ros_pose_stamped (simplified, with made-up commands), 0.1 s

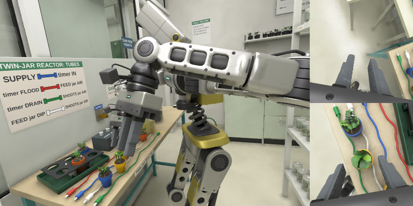R 363 131 112, 27 34 -90, 77 -63 0, 59. L 305 443 248, 37 20 -91, 48 -88 0, 25. Base. Camera 268 776 408, -10 -97 -21, -99 13 -10
right_pose: {position: {x: 0.3635, y: 0.1310, z: 0.1125}, orientation: {x: -0.882, y: -0.417, z: -0.200, w: 0.097}}
right_gripper: {position: 0.0586}
left_pose: {position: {x: 0.3049, y: 0.4434, z: 0.2481}, orientation: {x: -0.947, y: -0.240, z: -0.209, w: 0.052}}
left_gripper: {position: 0.0255}
base: {forward: 0.0000, left: 0.0000, turn_left: 0.000}

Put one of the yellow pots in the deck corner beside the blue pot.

right_pose: {position: {x: 0.3650, y: 0.1335, z: 0.1074}, orientation: {x: -0.881, y: -0.417, z: -0.201, w: 0.095}}
left_pose: {position: {x: 0.3050, y: 0.4433, z: 0.2482}, orientation: {x: -0.947, y: -0.240, z: -0.209, w: 0.052}}
base: {forward: -0.0002, left: 0.0001, turn_left: 0.000}
